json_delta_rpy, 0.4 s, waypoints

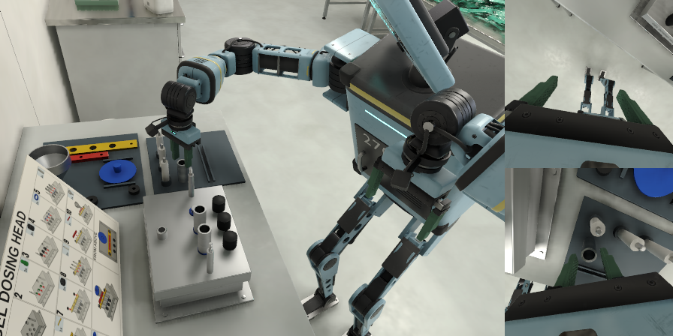R 518 -397 891, 1 1 -100, 28 -96 -1, 42. L 361 176 1122, -1 0 -100, 0 -100 0, 110. Base. Camera 882 387 1612, -48 -59 -65, -82 57 8

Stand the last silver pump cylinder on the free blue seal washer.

{"right": {"position": {"x": 0.8, "y": -0.2, "z": -21.1}, "rotation": {"roll": 0.0, "pitch": -0.1, "yaw": 0.0}}, "left": {"position": {"x": 0.1, "y": 0.0, "z": 0.0}}, "base": {"forward": 0.1, "left": 0.0, "turn_left": 0.0}}
